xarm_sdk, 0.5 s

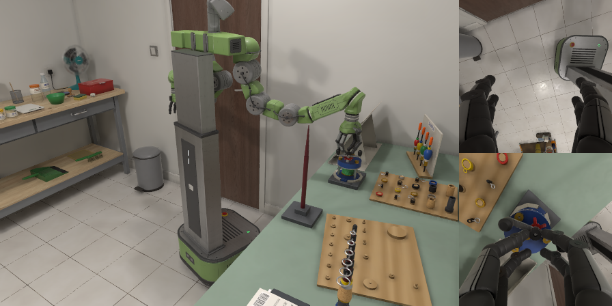R 300 -664 162, 0 0 -100, -87 50 0, 17, tips 18 -16 147, 18 17 147, -18 15 146, -18 -15 146. L 36 471 124, 0 0 -100, 0 -100 0, 126, tips 18 74 147, 18 -74 147, -18 -74 147, -18 74 147. Base. Camera -1017 -1483 820, 55 73 -41, 79 -61 -3
right.set_servo_cartesian([300.2, -664.1, 161.8, -179.9, 0.0, -119.9])
right.set_gripper_position(114)
right.move_thumb(18.1, -16.2, 147.1)
right.move_index(18.4, 16.8, 147.1)
right.move_middle(-18.4, 15.3, 146.2)
right.move_ring(-18.4, -15.3, 146.4)
left.set_servo_cartesian([36.4, 471.1, 124.4, -180.0, 0.1, 0.0])
left.set_gripper_position(850)
left.move_thumb(18.4, 74.0, 146.6)
left.move_index(18.4, -74.1, 146.5)
left.move_middle(-18.4, -74.1, 146.5)
left.move_ring(-18.4, 74.1, 146.5)
base.move(0.0, 0.0, 0.0)

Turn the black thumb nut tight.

right.set_servo_cartesian([305.8, -669.0, 162.3, -180.1, 0.0, -143.7])
right.set_gripper_position(2)
right.move_thumb(18.2, -8.1, 143.6)
right.move_index(18.4, 4.0, 142.7)
right.move_middle(-18.4, 5.8, 142.4)
right.move_ring(-18.4, -5.8, 142.6)
base.move(-0.1, 0.0, 0.0)
